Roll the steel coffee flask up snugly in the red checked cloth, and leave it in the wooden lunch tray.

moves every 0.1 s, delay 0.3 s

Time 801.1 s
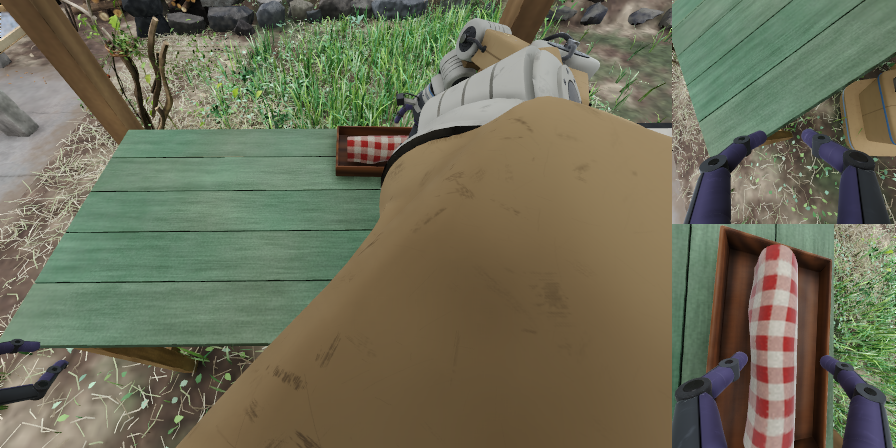C557 R547631418466591525500473596084t500449646i500550647e577554348 L379625267503586552585525454040t500529646i500472647e394549181 E438556

hold
hold
hold
hold
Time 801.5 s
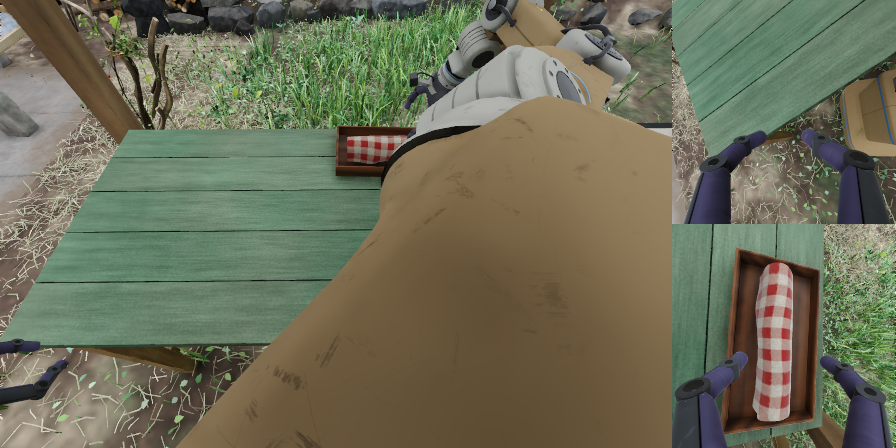C557 R550619416466591525500473596084t500449646i500550647e581551346 L378625268503586552585525454040t500529646i500472647e394549181 E438556

hold
hold
hold
hold
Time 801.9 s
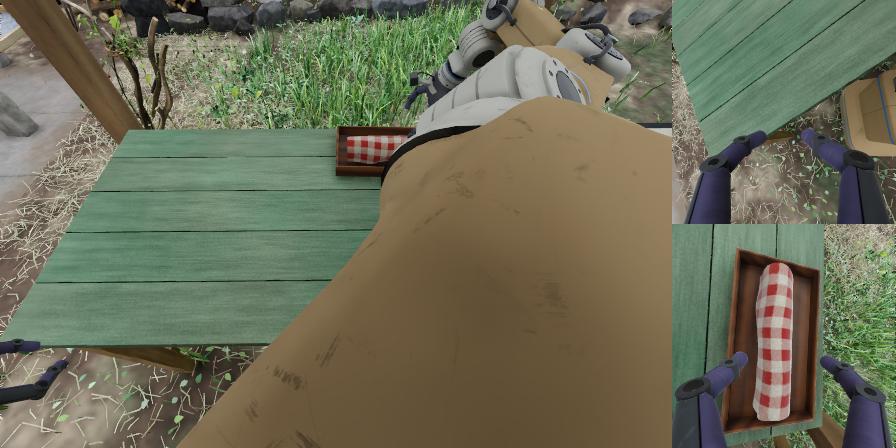C557 R550619415466591525500474596084t500449646i500550647e581551346 L378625267503586552585525454040t500529646i500472647e394549181 E438556

hold
hold
hold
hold
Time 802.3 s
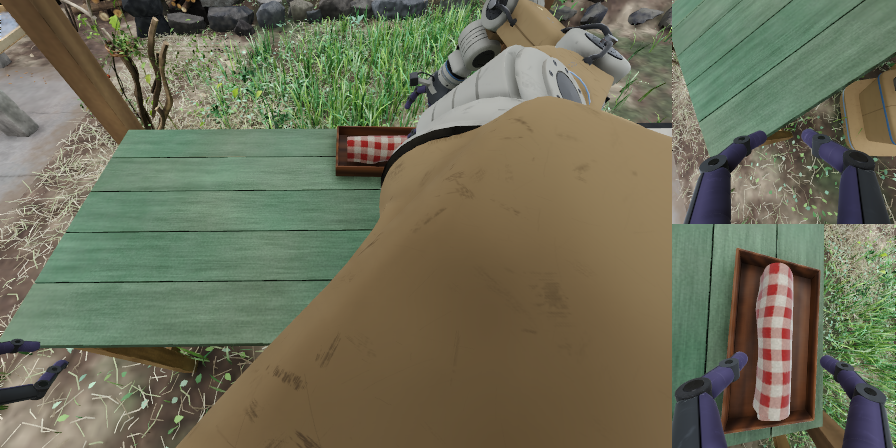C557 R550619415466591525500474596084t500449646i500550647e581551346 L378625267503586552585525454040t500529646i500472647e394549181 E438556

done
